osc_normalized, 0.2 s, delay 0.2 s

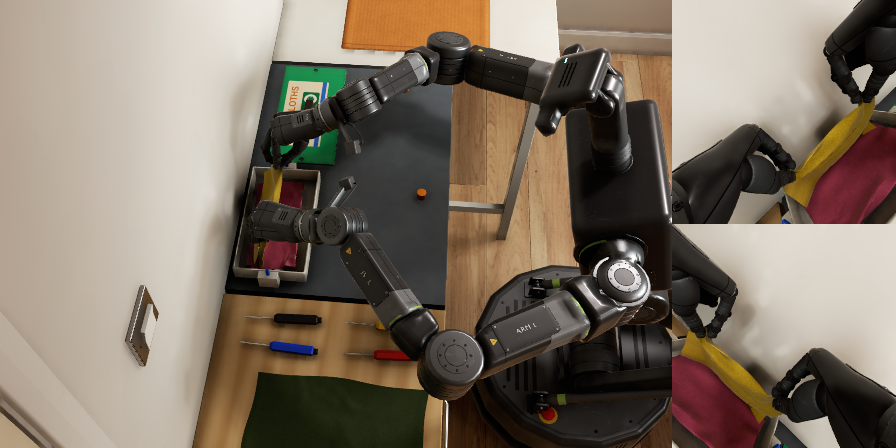R 740 -53 119, 41 11 -91, 88 24 42, 0, tips 14 35 126, 23 45 124, 8 50 126, -10 43 56, -22 42 51. L 743 110 106, 41 -11 -91, -88 23 -42, 0, tips 16 -38 126, 24 -51 126, 9 -50 127, -10 -43 56, -22 -42 51. Base. Camera 463 919 1399, 9 -54 -84, -99 -11 -4

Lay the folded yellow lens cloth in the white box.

[-0.107, 0.000, -0.116, -0.023, 0.116, -0.001, 1.00, 0.000, 0.000, 0.000, 0.000, 0.000, 0.000, 0.000, 0.000, 0.000, 0.000, 0.000, 0.000, 0.000, 0.000, 0.000, -0.104, -0.001, -0.106, 0.024, 0.112, 0.001, 0.99, 0.000, 0.000, 0.000, 0.000, 0.000, 0.000, 0.000, 0.000, 0.000, 0.000, 0.000, 0.000, 0.000, 0.000, 0.000, 0.000, 0.000, 0.000]
